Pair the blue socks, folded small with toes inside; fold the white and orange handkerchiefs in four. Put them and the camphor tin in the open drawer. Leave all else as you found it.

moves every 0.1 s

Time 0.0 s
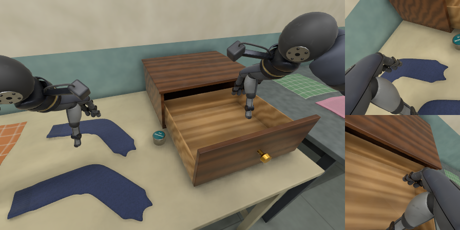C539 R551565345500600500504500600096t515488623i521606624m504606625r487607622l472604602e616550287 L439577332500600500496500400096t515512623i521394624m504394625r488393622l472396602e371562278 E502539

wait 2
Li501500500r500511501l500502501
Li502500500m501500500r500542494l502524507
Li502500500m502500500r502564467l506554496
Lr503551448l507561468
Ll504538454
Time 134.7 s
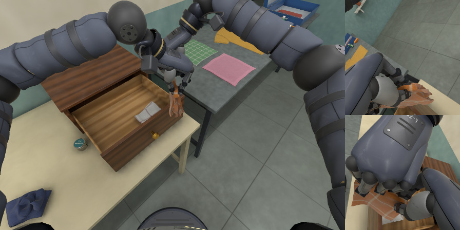C553 R499583356501600493404499473000t515535625i524549625m506550625r490542557l478541552e576550316 L504582337500600503404501473000t514467625i524452625m506453626r490458557l478459552e406554312 E500553

B511500578
B511500574
B510500570
B509499565
B508499559
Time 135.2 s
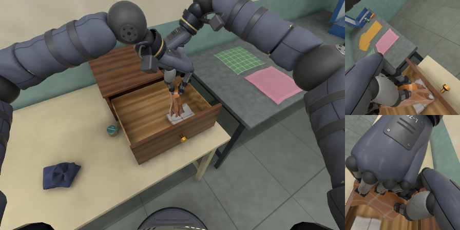C553 R499583356501600493404499473000t515535625i524549625m506550625r490542557l478541552e576550316 L504583337500600503404501473000t514467625i524452625m506453626r490458557l478459552e406554312 E500553

R501499499 B508499553
L502500499 B507499548
R502500500 B506499541
B505499534
B504499526
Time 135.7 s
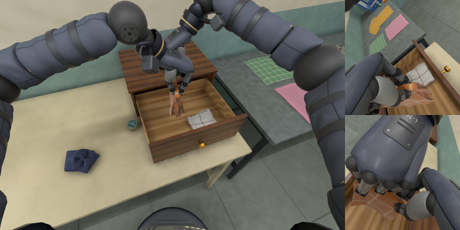C553 R499583356501600493404499473000t515535625i524549625m506550625r490542557l478541552e577550316 L505583337500600503404501473000t514467625i524452625m506453626r490458557l478459552e406554312 E500553

L501499499500501500500 B504499519
B503499510
R502500500 L502500500 B502499504
hold
hold
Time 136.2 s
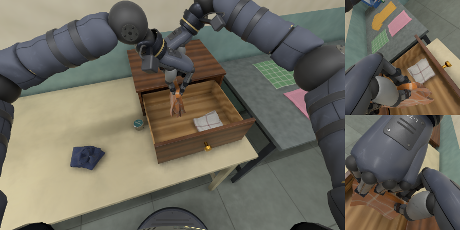C553 R499583356501600493404499473000t515535625i524549625m506550625r490542557l478541552e577550316 L505583337500600503404501474000t514467625i524452625m506453626r490458557l478459552e406554312 E500553

hold
hold
hold
B500500500
hold
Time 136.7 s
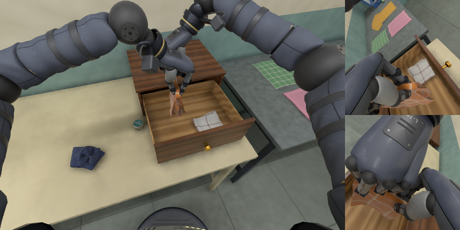C553 R499583356501600493404499473000t515535625i524549625m506550625r490542557l478541552e577550316 L505583337500600503404501474000t514467625i524452625m506453626r490458557l478459552e406554312 E500553

hold
hold
hold
hold
R498505499 L498505499
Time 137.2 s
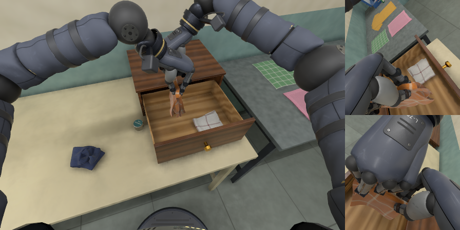C553 R499583356501600493404499473000t515535625i524549625m506550625r490542557l478541552e577550316 L505582337500600503404501474000t514467625i524452625m506453626r490458557l478459552e406554312 E500553

R497512497500500501500 L496512497500499501500
R495526497499500503500 L495526496499499503500
R495538497499500504500 L496539497499500504500
R496547498499500505500e505527497 L496547498499500504500
R496550499499500506500 L495549498498500505500
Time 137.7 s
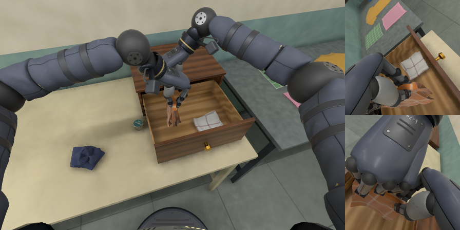C553 R497598355495600491404493473000t515535625i524549625m506550625r490542557l478541552e578560315 L502598335495600502404496473000t514467625i524452625m506453626r490458557l478459552e405561311 E500553

R492547496498500506500 L491547496498500507500
R486542493498500507500 L487542493498500507500e497511496
R480537490498500509500 L481536490498500508500
R479534488498500509500 L479533488498500509500
R486533490498500509500 L486534490497500509500
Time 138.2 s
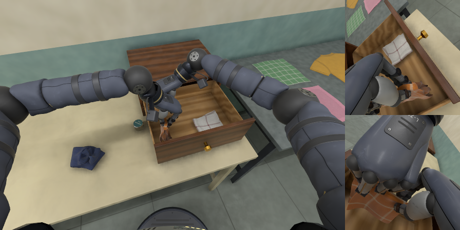C553 R488621350481597487406479473000t515535625i524549625m506550625r490542557l478541552e576577312 L494621331481598498406481473000t514467625i524452625m506453626r490458557l478459552e403568309 E500553

R497535495498500508500 L497535495498500508500
R512537502498500506500e502520491 L512536501498500506500
R523536507 L524536506
R530534509 L529534509500500501500
R531531508500500501500 L530531509
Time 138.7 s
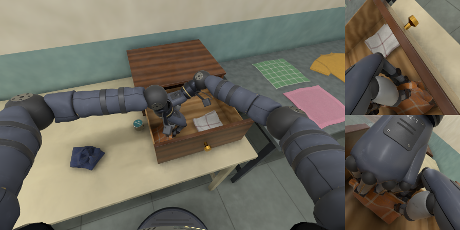C553 R495640351473595485408470474000t515535625i524549625m506550625r490542557l478541552e576588308 L500640332472596495408471474000t514467625i524452625m506453626r490458557l478459552e414577311 E500553

R530528508 L530528508
R528526508 L529526508
R525523508 L526522508e530509504
R520519506 L521518506
R513511504 L514511504
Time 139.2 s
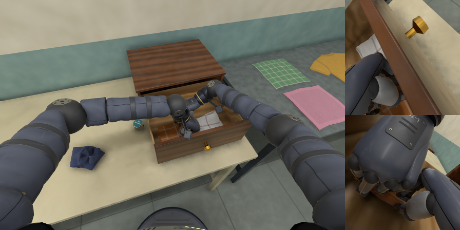C553 R509654355472595485409469474000t515535625i524549625m506550625r490542557l478541552e576593305 L514654336472596495408471474000t514467625i524452625m506453626r490458557l478459552e430584313 E500553

R506506502 L507506502m500504498
R502502501t500505498i499501500m500502499r500500502l500500501 L502502501t501494498i500498500m500498499r500500502l501500501
R500501500t500496499i500512501m500512500l500500503 L500501500t501503499i501487502m500486500l500500503
Rt500490500i500514500m500517500r500500505l500499503 Lt501509499i501481501m500477501r500500505l500501504
Rt500488500i500517500m500517500r500499504l501498506 Lt501510500i500483499m500482500r500501503
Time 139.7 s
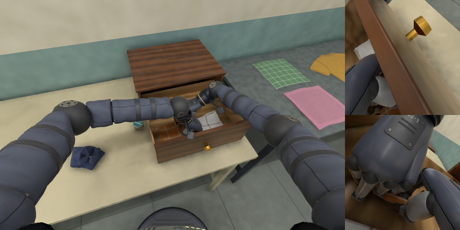C553 R511655356472595485409469474012t515532624i524558626m506560625r490542560l478541555e575593305 L516655337472596495408472474012t515469624i524443627m506441626r490458560l478459555e432585313 E500553

Ri500512499m500510500 Li500486498m500490499r500501503l500501502
Rr500500502 Li500492499m500497499r500500502l500500502
Rt500499500i500503500r500500502 L500500500i500496500r500500502
Rr500500502 Lr500500502
R501500500t500495500i500505500m500506500 Lt500505500i500495500m500495500r500500502l501500501
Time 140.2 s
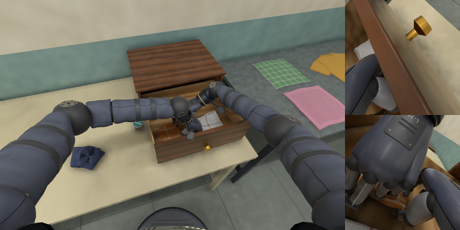C553 R511655356472595485409469474031t515524624i524570625m506570625r490541565l479539559e575593305 L516656337472596495408472474031t515477624i524430625m506430625r490459564l478459558e432585313 E500553

R501499500t500493500i500507500m500507500r500499501 L501498500t500507500i500493500m500493500
R502497500r500499501 L502497500r500501501
R504494501 L504494501l500501501
R505491502 L505491501t500501500r500501501
R505485502500500499500 L506486501
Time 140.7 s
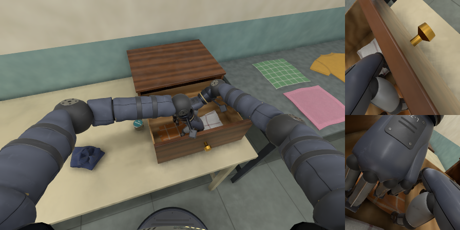C553 R513652356472595485408469474045t515517624i524577625m506576625r490540566l479539559e577592305 L518652337472596495408472474045t515483624i524423625m507424625r490460566l478461559e433584314 E500553

R506479502500500498500e513487503 L506479501500500498500
R506471502501500497500 L505471502501500497500
R505464503501500496500 L502464501502500496500l501500500
R504457506502500494500 L498457498502500495500
R503451508502500493500 L494451496502500493500e479479503
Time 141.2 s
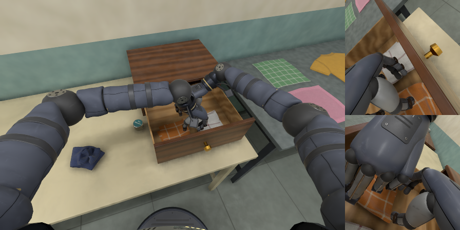C553 R516633359480597488406478473045t515517624i524577625m506577625r490540566l479539559e584583307 L520633337479598498406480473045t515483624i524423625m507423625r490460566l479461559e430578316 E500553

R502447509502500493500 L491447495502500492500
R504447510502501492500e503466510 L489448494502499492500
R508451509502502493500e505467507 L486453494501497493500
R516459506502505494500e512475501 L480463495501495495500t500506500i500494500m500494500
R529473502502509495500e526483491 L471478495501490496500t500514500i500486500m500485500
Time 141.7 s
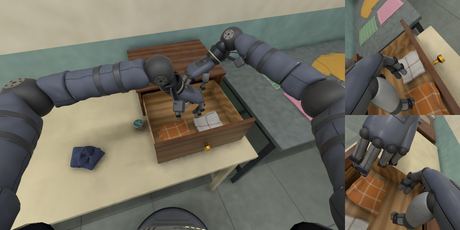C553 R522608363493599492403491478045t515517624i524577625m506577625r490540566l479539559e589567310 L512609335492600501406493467051t515486624i524420625m507420625r490460566l479461559e416568315 E500553

R540484500502513497500e537489483 L463491494500486497500t500522500i500478500m500478500
R546490498502516498500e541494477 L458499494500483498500t500522499i499481500m500476500
R547493496502517498500e541494473 L456501495500482498500t500516498
R548494496501517498500 L456502495500482498500i500494499
R548494497501517498500 L456503495500482499500i500496499
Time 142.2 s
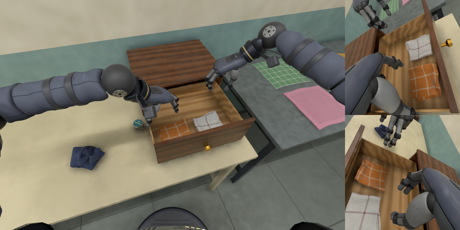C553 R548604362495600497400496508045t515517624i524577625m506577625r490540566l479539559e609562298 L489609332497600500421498439096t515512623i523397625m507394625r490460566l479461559e394568303 E500553

R548494497501517498500 L455503495500482499500
R548494497501516497500 L455503495500482499500
R545493497501515497500 L456504494500482499500
R538494498501514498500e518490478 L455506493501483499500
R526496498501509498500e512493484 L454512492501485499500
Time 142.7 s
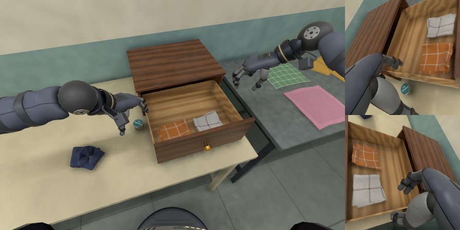C553 R571600360499600500407499536045t515517624i524577625m506577625r490540566l479539559e623559283 L464611329500600500446500416096t515512623i523394624m507393625r490460566l479461559e375567285 E500553

R514498499500505499500 L453518491500486500500
R505500500 L451522490499487500500
L451524490500488500500
L451525490500488500500
L452525489500488501500
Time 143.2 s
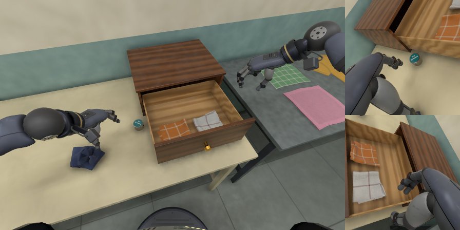C553 R573600360500600500408500538045t515517624i524577625m506577625r490540566l479539559e624559281 L438624324501600500467500406096t515512623i523394624m507393625r490460566l479461559e363562259 E500553

L452524489500488501500
L452524490500488500500
L453526490500488500500
L458527491500490500500
L465527492500494500500
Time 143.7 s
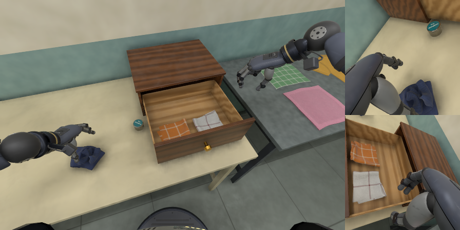C553 R573600360500600500408500538045t515517624i524577625m506577625r490540566l479539559e624559281 L413638319500600500487500401096t515512623i523394624m507393625r490460566l479461559e360554243 E500553

L474525494500497500500
L483519496
L491512498
L497506500
hold
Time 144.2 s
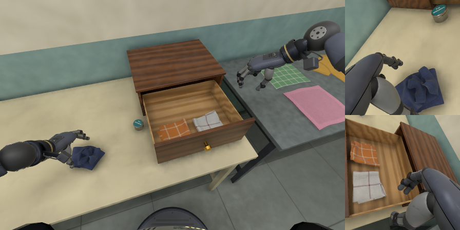C553 R573600360500600500408500538045t515517624i524577625m506577625r490540566l479539559e624559281 L406645317500600500488500401096t515512623i523394624m507393625r490460566l479461559e360553241 E500553

hold
L500499500
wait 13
L500504500
L500509500
L500516499
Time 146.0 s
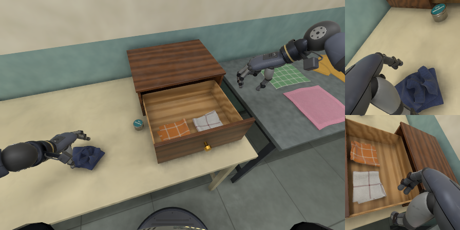C553 R573600360500600500408500538045t515517624i524577625m506577625r490540566l479539559e624559281 L406647317500600500488500401096t515512623i523394624m507393625r490460566l479461559e359554242 E500553

L500522499
L501525499
L500525499
L500521500
L500516499500499500500
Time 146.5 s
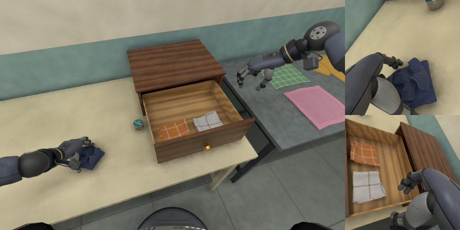C553 R573600360500600500408500538045t515517624i524577625m506577625r490540566l479539559e624558281 L406659317500600500488500401096t515512623i523394624m507393625r490460566l479461559e360561247 E500553

L500511500
L500507500
hold
hold
Lt500491501i500504501m500505500
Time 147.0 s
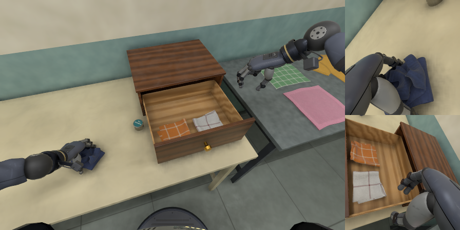C553 R573600360500600500408500538045t515517624i524577625m506577625r490540566l479539559e624559281 L406663317500600500489500401096t515512623i523394624m507393625r490460566l479461559e361563248 E500553

Lt500483501i500512501m500512500
Lt500484501i500512501m500513500
Lt500486500i500511500m500513500
Lt500486500i500511500m500512500
Lt500486500i500511500m500512500
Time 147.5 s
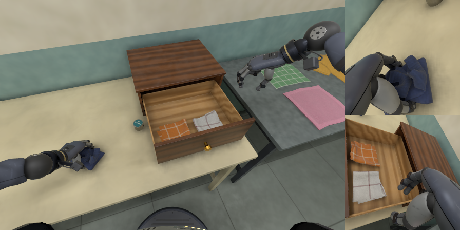C553 R573600360500600500408500538045t515517624i524577625m506577625r490540566l479539559e624559281 L406663317500600500489500401060t515488624i523413626m507412625r490460566l479461559e361563248 E500553

Lt500486500i500511500m500512500
Li500511500m500512500
Lt500498500i500511500m500512500
Lt500499500i500505500m500505500
Lt500498500i500505500m500505500
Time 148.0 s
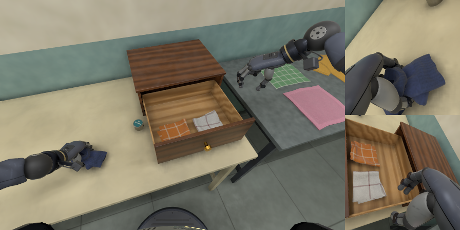C553 R573600360500600500408500538045t515517624i524577625m506577625r490540566l479539559e624559281 L406663317500600500489500401038t515479624i523427626m507427625r490460566l479461559e361563248 E500553

Lm500501500r500500499
Lt500493499i500505499m500504499r500500497l500500498
Lt500493499i500504499m500504499
Lt500493499i500504499r500500497l501500497
Lm500503499r500500497
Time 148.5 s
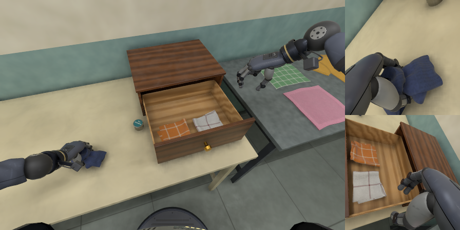C553 R573600360500600500408500538045t515517624i524577625m506577625r490540566l479539559e624559281 L406663317500600500489500401026t515473624i523432625m507430625r490460563l479460557e361563248 E500553

Ll501499498
Lt500499500m500502500r500500497l500500498
Lt500501500r500499498l500499499
Lr500499499
Lt500501500r500499501l500500501
L500496500r500500502l500501502
L500489499r500500502
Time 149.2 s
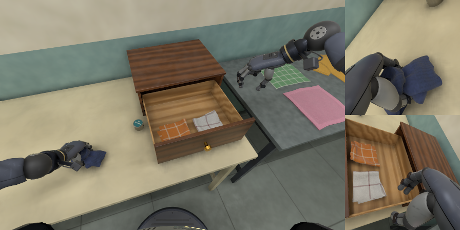C553 R573600360500600500408500538045t515517624i524577625m506577625r490540566l479539559e624558281 L406661317500600500489500401027t515474624i523433625m507432625r490460562l478460556e361562248 E500553

L500477500t500501500m499500500r500500502l501501502
L500467500i500500501r500500502
L500458500
L500456499l500500501
L501465499r500500501
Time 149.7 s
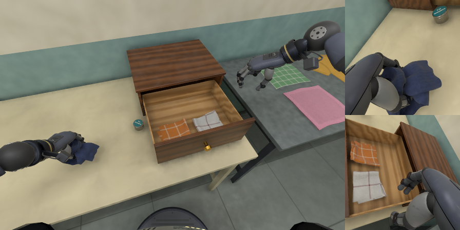C553 R573600360500600500408500538045t515517624i524577625m506577625r490540566l479539559e624559281 L406642317500600500489500401028t515475624i523433626m506431625r490460564l479461558e359552241 E500553

L500477500m501500500
L500489501
hold
hold
hold
